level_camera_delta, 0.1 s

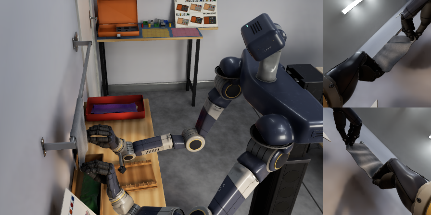R -276 789 998, -90 -34 -27, 42 -83 -36, 0, tips 14 39 125, 21 49 125, 3 48 126, -13 47 122, -27 49 109. L -248 774 821, -94 -34 6, -33 83 -45, 0, tips 15 -39 125, 20 -51 126, 3 -47 125, -12 -47 122, -28 -50 110. Base. Camera 1057, 1 54 84, 100 -1 0

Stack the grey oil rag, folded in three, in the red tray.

R502499500500500499500t502518493i499490496m501494497r500500500l500501500 L502499500500500499500t502482493i499510496m501505497r500499500l500500500
